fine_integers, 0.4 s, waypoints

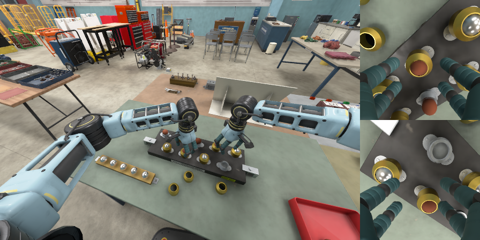R 477 -158 952, -1 -1 -100, -49 87 0, 50, tips 19 -33 131, 19 33 131, -19 33 131, -19 -33 131. L 450 31 945, 0 0 -100, 80 60 0, 51, tips 19 33 131, 19 -34 131, -19 -34 131, -19 34 131. Base. Camera 136 11 1419, 72 10 -69, 14 -99 0
47650,-15818,95192,7839,-30276,42,5050,1864,-3335,13067,1857,3335,13094,-1857,3337,13137,-1857,-3329,13137,45049,3087,94458,14113,28062,42,5062,1871,3308,13105,1857,-3375,13134,-1857,-3357,13089,-1857,3378,13086,0,0,0

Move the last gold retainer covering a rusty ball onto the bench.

50563,-12387,94584,8812,-30153,65,5031,1864,-3323,13067,1857,3389,13120,-1857,3328,13144,-1857,-3322,13144,45039,3109,94457,14111,28057,15,5057,1876,3302,13109,1857,-3388,13055,-1857,-3445,13116,-1857,3410,13096,-15,13,-1
